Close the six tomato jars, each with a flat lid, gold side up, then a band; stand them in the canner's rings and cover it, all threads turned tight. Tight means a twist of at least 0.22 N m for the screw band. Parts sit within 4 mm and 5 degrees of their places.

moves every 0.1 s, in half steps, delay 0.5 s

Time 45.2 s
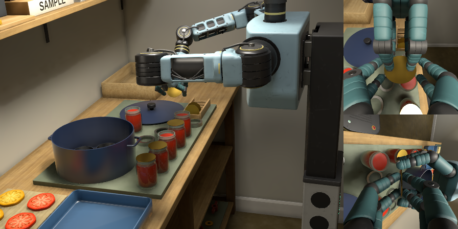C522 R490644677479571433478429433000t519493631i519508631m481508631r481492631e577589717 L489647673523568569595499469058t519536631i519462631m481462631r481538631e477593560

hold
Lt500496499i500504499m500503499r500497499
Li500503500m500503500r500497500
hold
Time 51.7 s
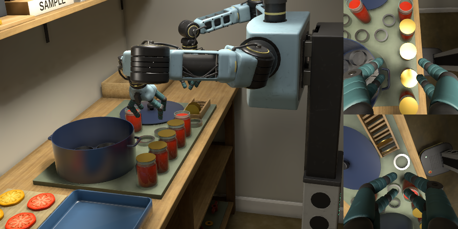C522 R505651686497600502591503458012t519486631i519514631m481514631r481486631e576583717 L464639607522579557594500465064t518540631i519460631m481459631r481541631e481581508

R489518371497360502500e406496462 L500500497
R490516378497370502500
R490514398497390502500
R496508427497422502500
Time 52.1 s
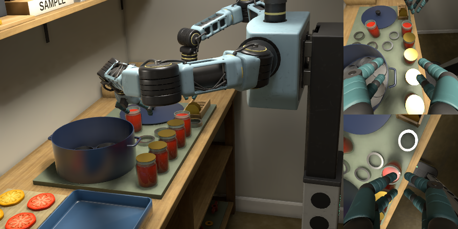C522 R503654666496600499593505536012t519486631i519514631m481514631r481486631e564582715 L461636604525571566594500465064t518540631i519460631m481459631r481541631e484586502

R499504460496456501500
hold
hold
hold
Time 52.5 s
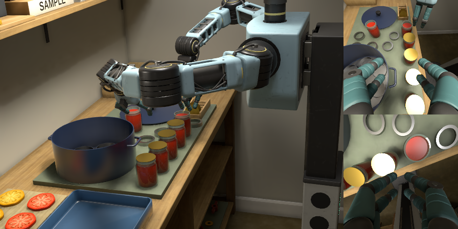C522 R501657648497600495553505585012t519486631i519514631m481514631r481486631e549581708 L461636604525571566594500465064t518540631i519460631m481459631r481541631e484586501

hold
hold
hold
R501500502 L504498502
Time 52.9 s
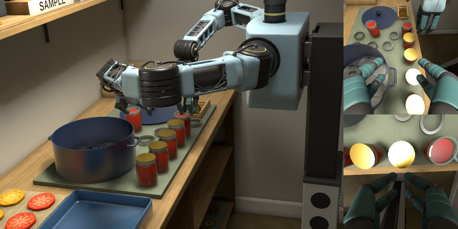C522 R501657643498600493535507593012t519486631i519514631m481514631r481486631e546582706 L461636604525571566594500465064t518540631i519460631m481459631r481541631e484586501

R502500503
hold
R504500502
L503500500
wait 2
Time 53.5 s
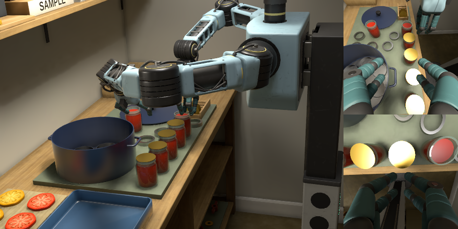C522 R500657643498600493536507593012t519486631i519514631m481514631r481486631e546582706 L461636604525571566594500465064t518540631i519460631m481459631r481541631e484586502

B501498500
B502490501
B504480502
B506468503
B509458503
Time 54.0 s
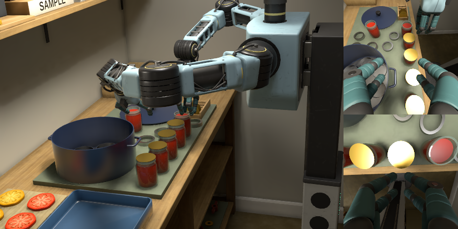C522 R501657643498600493536507593012t519486631i519514631m481514631r481486631e546582706 L461636604525571566594500465064t518540631i519460631m481459631r481541631e484586502

B511450504
B512443505
B513438505
B514435506
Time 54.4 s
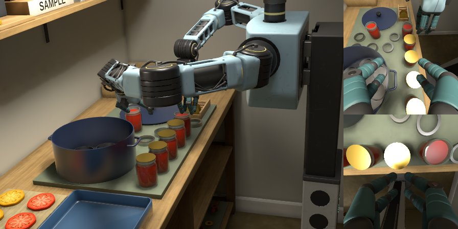C522 R502657652498600493535507593012t519486631i519514631m481514631r481486631e547582714 L462636612524571566594500465064t518540631i519460631m481459631r481541631e486586509

B515434506
B514434506
B514436505
B513441505
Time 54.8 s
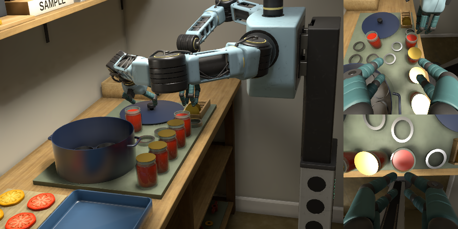C522 R504657673498600493534507594012t519486631i519514631m481514631r481486631e549582737 L465636633524571566594500467064t518540631i519460631m481459631r481541631e490586531

B511447504
B509454504
B508463503
B506474503
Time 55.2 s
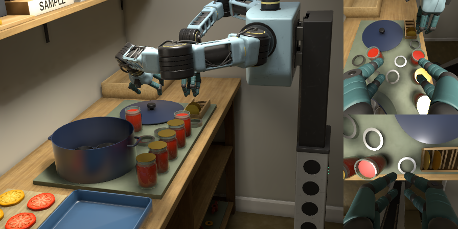C522 R507657700498600493532507594012t519486631i519514631m481514631r481486631e550582764 L468636659522571566595500468064t518540631i519460631m481459631r481541631e495586557

B503485501
hold
hold
hold
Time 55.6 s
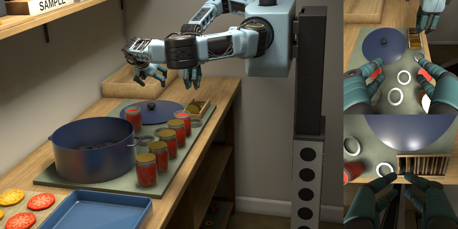C522 R509657721498600492531508595012t519486631i519514631m481514631r481486631e551582783 L471636680521572566595500469064t518540631i519460631m481459631r481541631e498586576

hold
hold
hold
hold
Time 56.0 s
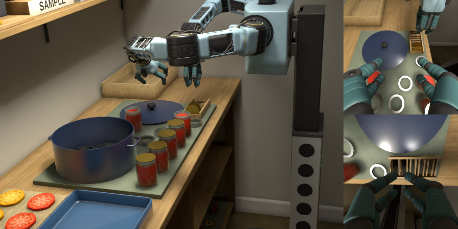C522 R509657722498600493531507595012t519486631i519514631m481514631r481486631e551582787 L471636681521571567595500469064t518540631i519460631m481459631r481541631e499586579

hold
hold
R506534501497498502500
R505570503495498504500
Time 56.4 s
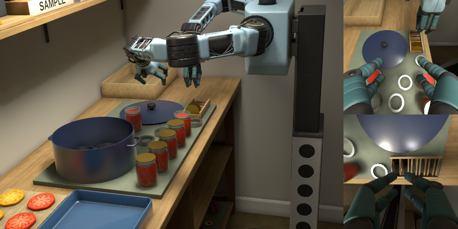C522 R509657722498600493531507595012t519486631i519514631m481514631r481486631e551582787 L471636681522571567595500469064t518540631i519460631m481459631r481541631e499586580

R506604501495498504500
R503614498
R502600493
R501578492
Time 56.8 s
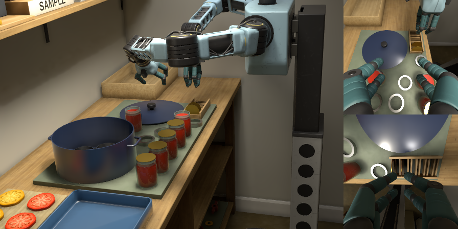C522 R509660722498600492531508595012t519486631i519514631m481514631r481486631e551582787 L471636681521571567595500469064t518540631i519460631m481459631r481541631e499586580

R502546493498500501500
R502522496
hold
hold
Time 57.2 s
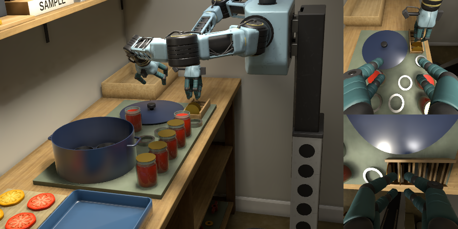C522 R509677722497600491530510595012t519486631i519514631m481514631r481486631e549591786 L471636681521571567595500469064t518540631i519460631m481459631r481541631e499586580

hold
Rt500505500i500494500m500495500r500505500
R503500500
Rt500505500r500505500
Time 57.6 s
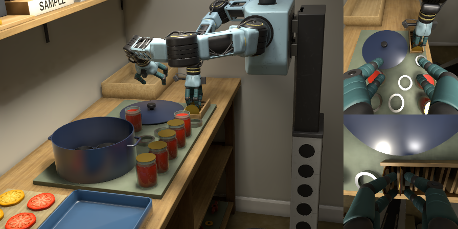C522 R509681721497599490530511595012t519486631i519514631m481514631r481486631e548594785 L471636681521571567595500469064t518540631i519460631m481459631r481541631e499586580

Rt500505500i500494500m500495500r500505500
Rt500505500i500494500m500495500r500505500
Rt500499500i500499499m500497500r500501500
Rt500503498i500494496m500495497r500505497
Rt500506496i500489494m500491495r500510495
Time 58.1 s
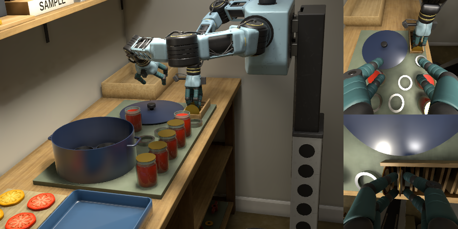C522 R509681721497599490530511595003t519490631i519510631m481510631r481490631e548594785 L471636681522571567595500469064t518540631i519460631m481459631r481541631e499586580

Rt500510495i500486493m500488493r500514493
Rt500509496m500488494
Rt500508497
Rr500512494
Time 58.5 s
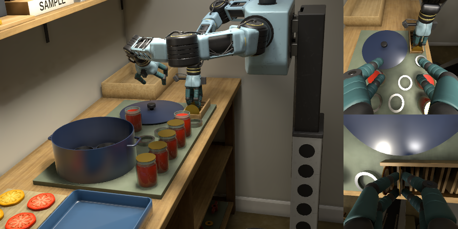C522 R509681721497599490530511595002t519491632i519509632m481509632r481491632e548594785 L471636681521571567595500469064t518540631i519460631m481459631r481541631e499586580

R500494500
R500470500
R500438500e506464508 L504498505
R503398500 L511498527
R497374500496500501500 L522498557
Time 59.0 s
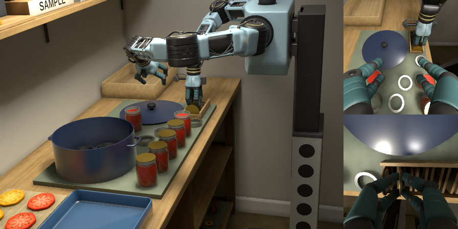C522 R509681721497599490530511595000t519492631i519508631m481508630r481492631e548594785 L471636681522571567595500469064t518540631i519460631m481459631r481541631e499586580

R468374498473500508500 L534498591
R432388498447500514500 L540498611
R399406498423500522500 L539498610503500500500e462486578
R385420500414500527500 L533498594e471490566
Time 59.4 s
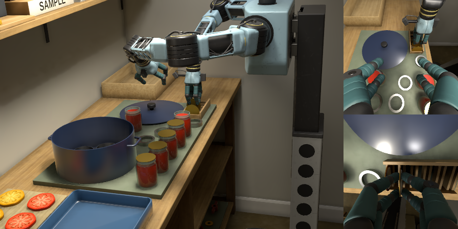C522 R509671721496599490530511595000t519492631i519508631m481508630r481492631e549590786 L471636683522571567595500469064t518540631i519460631m481459631r481541631e499586580

R392436502420502528500 L523498558e484492541
R412450501435504524500
R444468501458504515500
hold
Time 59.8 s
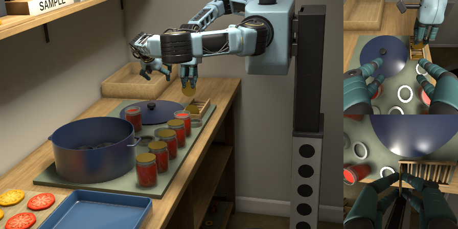C522 R500654719491594468528533590000t519492631i519508631m481508630r481492631e557586791 L476636697522571567595500469064t518540631i519460631m481459631r481541631e493585591

R492494499
R497498500497500502500
hold
R502500499
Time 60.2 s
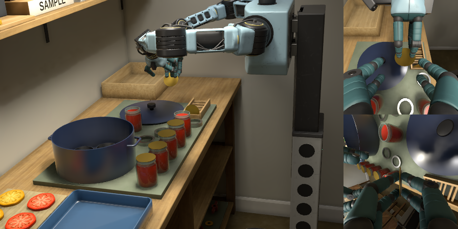C522 R484645719480573435523568570000t519492631i519508631m481508630r481492631e561594793 L479636705522571567595500469064t518540631i519460631m481459631r481541631e491583596

hold
L503508508
L506524523504500499500
L510540538506500498500
